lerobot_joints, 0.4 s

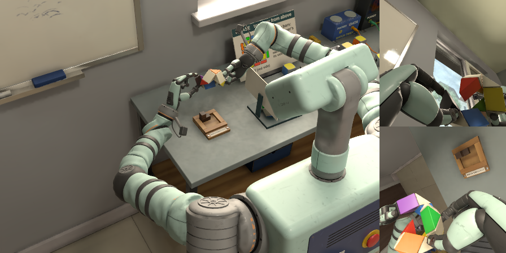R joints 76 49 -53 64 -77 95 -115, 578 -94 1020, -30 95 7, 10 10 -99, 12, tips 12 22 104, 14 55 105, 5 38 52. L joints 69 30 -71 59 33 70 35, 612 -21 1020, 14 -99 9, -38 -14 -91, 13, tips 12 -20 104, 13 -54 105, 6 -38 53. Torso joints 215. Base. Camera -285 483 1850, 62 -33 -71, -47 -88 0
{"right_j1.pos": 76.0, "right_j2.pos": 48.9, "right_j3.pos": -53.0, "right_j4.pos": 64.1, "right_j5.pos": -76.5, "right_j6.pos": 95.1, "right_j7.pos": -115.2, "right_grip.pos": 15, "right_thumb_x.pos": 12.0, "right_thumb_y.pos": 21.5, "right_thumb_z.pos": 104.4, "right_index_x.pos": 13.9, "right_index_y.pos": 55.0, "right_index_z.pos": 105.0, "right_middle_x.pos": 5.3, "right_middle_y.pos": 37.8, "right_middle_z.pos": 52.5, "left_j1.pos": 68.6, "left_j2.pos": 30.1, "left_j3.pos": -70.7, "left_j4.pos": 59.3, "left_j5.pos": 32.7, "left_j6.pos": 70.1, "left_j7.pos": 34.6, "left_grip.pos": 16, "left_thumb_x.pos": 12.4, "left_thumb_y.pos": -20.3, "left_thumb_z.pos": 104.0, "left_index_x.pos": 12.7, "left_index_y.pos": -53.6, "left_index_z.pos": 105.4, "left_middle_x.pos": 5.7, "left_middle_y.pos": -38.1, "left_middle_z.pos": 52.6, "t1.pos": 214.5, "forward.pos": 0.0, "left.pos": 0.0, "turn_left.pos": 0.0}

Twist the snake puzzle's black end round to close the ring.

{"right_j1.pos": 78.1, "right_j2.pos": 48.1, "right_j3.pos": -56.2, "right_j4.pos": 63.1, "right_j5.pos": -77.5, "right_j6.pos": 99.9, "right_j7.pos": -110.1, "right_grip.pos": 0, "right_thumb_x.pos": 15.4, "right_thumb_y.pos": 33.8, "right_thumb_z.pos": 101.7, "right_index_x.pos": 14.6, "right_index_y.pos": 43.3, "right_index_z.pos": 101.5, "right_middle_x.pos": 5.3, "right_middle_y.pos": 37.9, "right_middle_z.pos": 52.4, "left_j1.pos": 70.4, "left_j2.pos": 30.2, "left_j3.pos": -72.1, "left_j4.pos": 55.5, "left_j5.pos": 19.4, "left_j6.pos": 79.1, "left_j7.pos": 26.7, "left_grip.pos": 0, "left_thumb_x.pos": 13.4, "left_thumb_y.pos": -33.3, "left_thumb_z.pos": 100.7, "left_index_x.pos": 14.7, "left_index_y.pos": -40.4, "left_index_z.pos": 101.5, "left_middle_x.pos": 5.7, "left_middle_y.pos": -38.2, "left_middle_z.pos": 52.5, "t1.pos": 214.5, "forward.pos": 0.0, "left.pos": 0.0, "turn_left.pos": 0.0}
